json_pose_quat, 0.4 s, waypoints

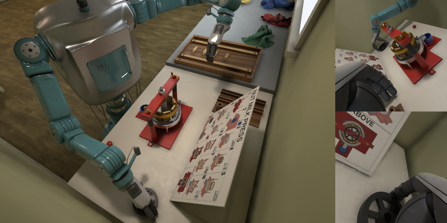R 668 -238 795, 1 0 -100, 100 -5 1, 96, tips 15 -12 123, 21 102 125, 4 106 125. L 453 362 998, 0 1 -100, -34 94 0, 39, tips 15 -20 124, 21 -74 125, 4 -74 125. Base. Camera 857 -245 1482, -50 39 -78, 67 74 -6
{"right": {"position": [0.668, -0.238, 0.795], "rotation": [0.002, 0.726, 0.688, 0.002], "gripper": 0.096, "thumb": [0.015, -0.012, 0.123], "index": [0.021, 0.102, 0.125], "middle": [0.004, 0.106, 0.125]}, "left": {"position": [0.453, 0.362, 0.998], "rotation": [0.002, -0.175, 0.985, 0.003], "gripper": 0.039, "thumb": [0.015, -0.020, 0.124], "index": [0.021, -0.074, 0.125], "middle": [0.004, -0.074, 0.125]}, "base": [0.000, 0.000, 0.000]}

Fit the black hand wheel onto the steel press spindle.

{"right": {"position": [0.667, -0.238, 0.794], "gripper": 0.088, "thumb": [0.015, -0.003, 0.124], "index": [0.021, 0.095, 0.125], "middle": [0.005, 0.096, 0.125]}, "left": {"position": [0.453, 0.362, 0.997]}, "base": [0.000, 0.001, 0.000]}
